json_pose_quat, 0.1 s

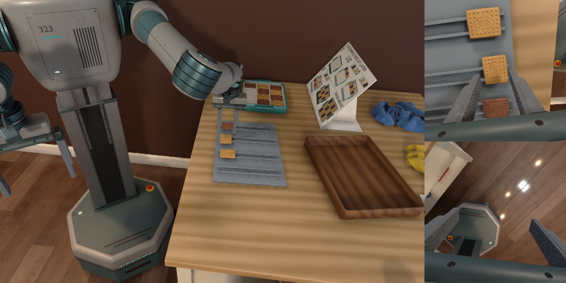R 495 -166 264, 0 0 -100, 0 -100 0, 128. L 299 476 68, 0 0 -100, -50 -87 0, 51. Base. Camera 1077 -31 774, -67 38 -64, 47 88 3
{"right": {"position": [0.495, -0.166, 0.264], "rotation": [0.000, -1.000, 0.000, 0.001], "gripper": 0.128}, "left": {"position": [0.299, 0.476, 0.068], "rotation": [0.001, 0.966, -0.259, 0.001], "gripper": 0.051}, "base": [0.000, 0.000, 0.000]}

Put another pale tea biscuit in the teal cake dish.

{"right": {"position": [0.495, -0.165, 0.264], "rotation": [0.000, -1.000, 0.000, 0.000]}, "left": {"position": [0.301, 0.474, 0.062], "rotation": [0.004, 0.963, -0.271, 0.000]}, "base": [0.000, 0.000, -0.001]}
